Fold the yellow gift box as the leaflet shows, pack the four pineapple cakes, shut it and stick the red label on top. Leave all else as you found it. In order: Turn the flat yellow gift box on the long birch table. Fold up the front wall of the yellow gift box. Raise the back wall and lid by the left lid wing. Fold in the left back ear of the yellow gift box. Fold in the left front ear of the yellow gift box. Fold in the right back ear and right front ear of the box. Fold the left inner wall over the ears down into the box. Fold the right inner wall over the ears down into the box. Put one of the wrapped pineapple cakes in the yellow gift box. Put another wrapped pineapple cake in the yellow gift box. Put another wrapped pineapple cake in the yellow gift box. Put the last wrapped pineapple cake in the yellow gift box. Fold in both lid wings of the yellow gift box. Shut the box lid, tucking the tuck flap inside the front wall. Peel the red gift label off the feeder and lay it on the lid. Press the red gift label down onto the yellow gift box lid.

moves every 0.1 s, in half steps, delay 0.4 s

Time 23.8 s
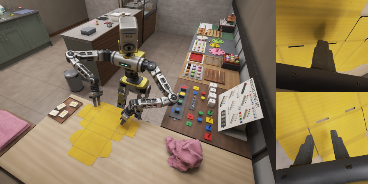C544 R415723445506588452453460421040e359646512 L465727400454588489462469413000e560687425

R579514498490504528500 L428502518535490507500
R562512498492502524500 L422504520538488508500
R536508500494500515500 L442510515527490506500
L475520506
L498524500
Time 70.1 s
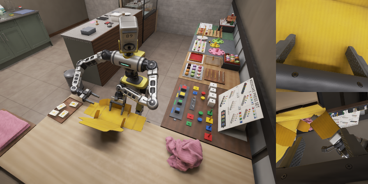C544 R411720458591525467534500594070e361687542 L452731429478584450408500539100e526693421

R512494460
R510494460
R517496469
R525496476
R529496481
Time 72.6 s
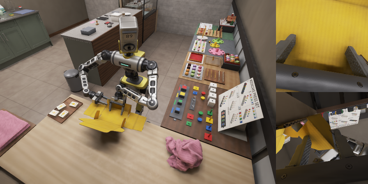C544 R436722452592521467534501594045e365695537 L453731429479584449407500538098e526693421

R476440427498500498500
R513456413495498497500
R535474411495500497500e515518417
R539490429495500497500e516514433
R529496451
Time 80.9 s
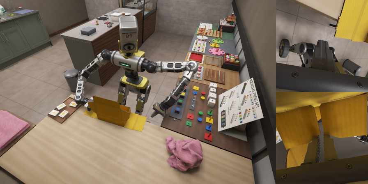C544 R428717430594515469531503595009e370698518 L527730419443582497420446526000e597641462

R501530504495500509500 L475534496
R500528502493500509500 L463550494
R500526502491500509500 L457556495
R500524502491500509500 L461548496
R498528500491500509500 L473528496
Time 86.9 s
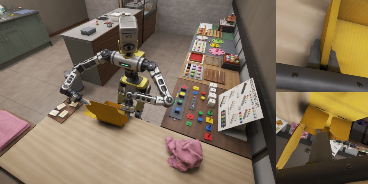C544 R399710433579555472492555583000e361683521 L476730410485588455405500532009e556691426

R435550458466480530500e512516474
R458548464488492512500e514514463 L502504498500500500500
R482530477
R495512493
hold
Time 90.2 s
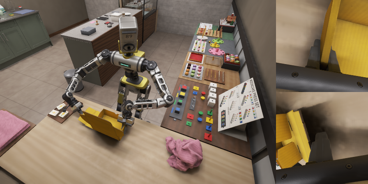C544 R394729415556570456435570529000e366688511 L473727380480588457408499540009e553685422

L500504500483500505500
L500506502477500508500
L500512502477502510500
L500524502485502506500
L500536500
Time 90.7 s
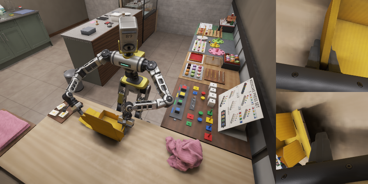C544 R394729415556570456435570529000e366688511 L473730380480588457408500540009e554687422

L500544500
L502548500
hold
L504544501
R499500496500500500500
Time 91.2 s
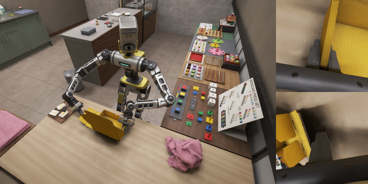C544 R394729415556570456435570529000e366688511 L473729379476580446409500541010e556688424

hold
hold
hold
hold
hold
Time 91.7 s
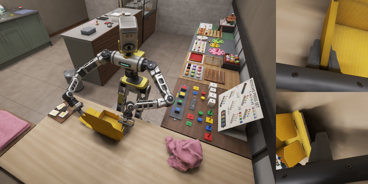C544 R394729415556570456435570528000e367688511 L472729379476581447409500541009e556688424

R499502494
hold
hold
hold
hold
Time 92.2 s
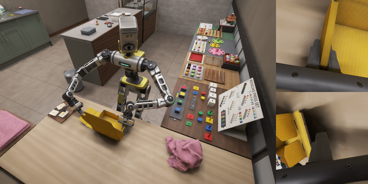C544 R394729415556570456435570528000e366688511 L472729379476581447409500541009e556688424

hold
R499486496
R498472498
R496464499
R498464498
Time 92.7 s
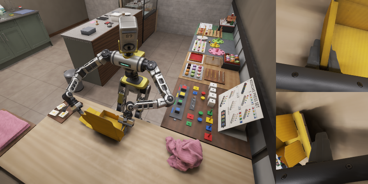C544 R393729415556570456435570528000e367688511 L472729379476581447409500541009e556688424

R518458489498502500500e492480499
R539452480494506503500
R551448476494508503500
R551450476494508501525
R547466476492506501500
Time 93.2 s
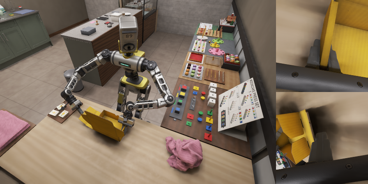C544 R393722415556570456435570528000e365686511 L472729379476581447409499541009e556688424

R543484477492508503500
R541492479492508503500
R541496479492508503522
R539504480492508503500
R539510478492510503500
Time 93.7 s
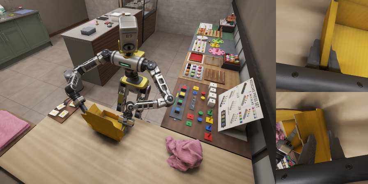C544 R403710411552568449435571529025e365682509 L472729379476581447409500541009e556688424

R537516480492510503500
R535518480493508505500
R528520485495508505500
R518522489495508505500e505506495
R513524492495506505500
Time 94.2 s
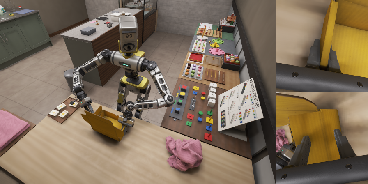C544 R415708405545565439435571528047e367683506 L472729379476581447409500541009e556688424

R511524492497506507500
R509524494500504510500
R507524495502504514500
R503522495504502515500
R503522495507502517500
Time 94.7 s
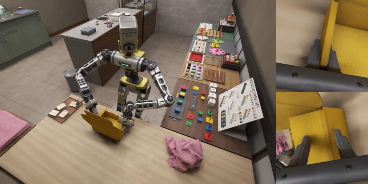C544 R422712403537562431435570528047e369686504 L472729379476581447409500541009e556688424

R503522495510502525500
R503520495515500532500
R501518496517500534500
R501518496518500538496
R501526496522500547500
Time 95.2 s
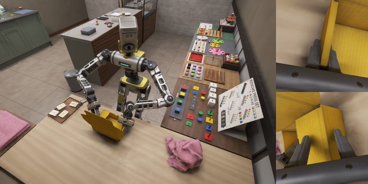C544 R424716402527566430428563531047e371687501 L472729379476581447409500541009e556688424

R501532496525500553496
R499536496522500539500e541476449
R501536496518500522500e530488469
R500536498516498512500
R500534498516498510500
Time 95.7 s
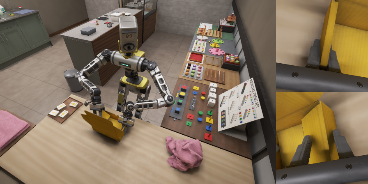C544 R424719401506579439414536538043e377682489 L472729379476581447409500541009e556688424

R497528496511500508500
R497520496507500507474
R494512499505500503500
R492504501502500500467
R492506503502498500500
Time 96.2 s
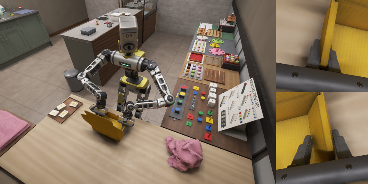C544 R425728401483587454408504540040e386680480 L472729379476581447409500541009e556688424

R500506500
R498506500
hold
hold
R499502496500500500500
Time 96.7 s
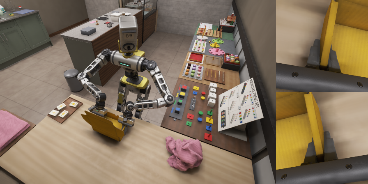C544 R421729402481588457409500541009e385680480 L473729379477581447409500541009e556688424

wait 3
R499502496500500500507
hold
R499504496498500500500
R500504498491498506500
R500506500481498509500
R500508500477498510500
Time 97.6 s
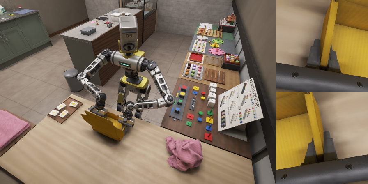C544 R421729403480588457409500541009e385680481 L473729379476581447409500541009e556688424

R500514500481498509500
R502520498
R502526498492496503500
R499530496
R499534496
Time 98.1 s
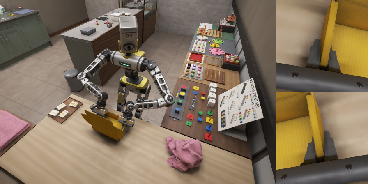C544 R421729403476582449409500542010e384681482 L472729379475581447409500542009e556688424

hold
hold
hold
R499516496 L504520499
R499502496496496503521 L504500499492496503521
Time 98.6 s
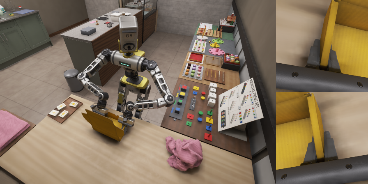C544 R421729402475580445409500542009e384682483 L472729379476581447409500542009e556688424

R502494500 L504492501
R503486504 L505484503
R509470519 L509470517
R512452535498500500540e485476504 L515452530494500503520
R505432554498500500540e472466513 L528430538498510500500
R486422567500500500521 L542416534499524496500
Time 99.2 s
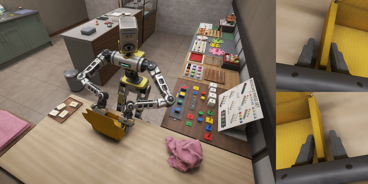C544 R421728402475580445409500540030e383682483 L473728380476581446409500541030e556688424

R448434569 L554422508503544491500
R413456564 L561436478504562489500
R394478559506498499500e430476596 L560446460504570489500
R394490559512496496500e437474603 L554450455505572491500
R395502563519496493500e448476605 L535448452505572491500
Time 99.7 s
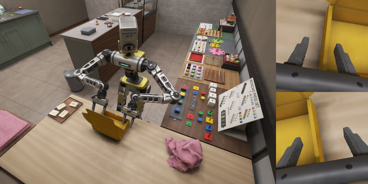C544 R420712415476579444408500540081e377676486 L480712387470580447414502551050e565681426

R395514567525494492500e460478604 L511444454502574489500
R393520568529492491500 L477440457502576489500
R395522567531492489500 L453438459502574489500
R405522564529492489500 L443440462502568489500
R412520560525492490500 L444446464502564489500
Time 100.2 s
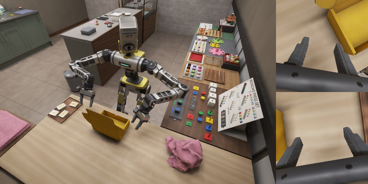C544 R396707430479584449408500538081e360669511 L493698377454585473456505589050e577668431

R423516553523494492500 L450452467502556489500
R438512542519494495500 L459462474501544492500
R460508527512496496500 L473476482499528494500
R480504513 L489490492499512496500
R496502503502500500500
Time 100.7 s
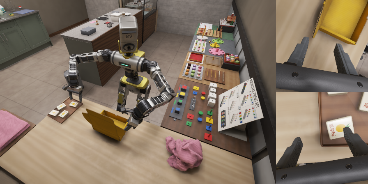C544 R368713449491596473405500530081e355665533 L481681366456589509525502597050e549662415

hold
hold
R500500500
hold
R500500502 L502502502
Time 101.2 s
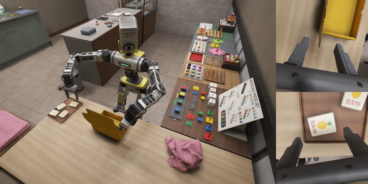C544 R360714454494598480404500528081e355664536 L476676363461591517542501591050e531653412

hold
R500500502
hold
hold
R497516494
R496534488500502500500
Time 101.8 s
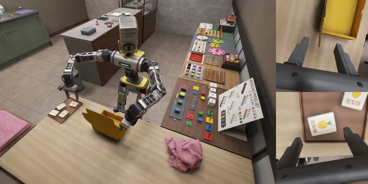C544 R360714454494598480404500528081e355664536 L477676363461591517541501591050e532654411

R496552486
R496560486500504502500
R497554492e502510488
R499538496500500500497
R498518500
R500506500500500500497
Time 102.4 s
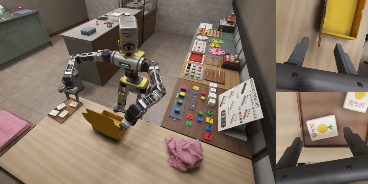C544 R360720452494598480404500529081e355666535 L477676363461591517541501591050e532654411

hold
R500498500500500500497
hold
R500500500500500500497
hold
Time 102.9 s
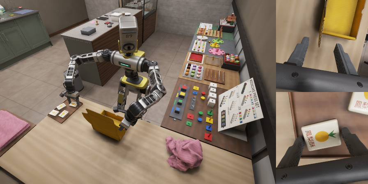C544 R359729451494598481405500530075e356668533 L477676363461591517541501591050e532653412

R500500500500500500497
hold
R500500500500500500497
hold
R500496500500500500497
